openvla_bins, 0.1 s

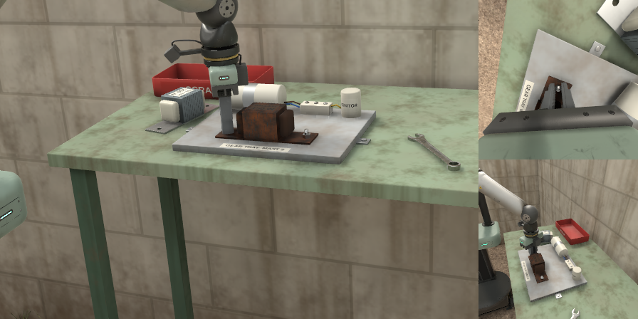R -22 -64 1468, 8 93 36, -8 -36 93, 12. Camera 1388, -8 -93 -37

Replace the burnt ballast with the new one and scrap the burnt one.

128 128 128 124 85 111 0
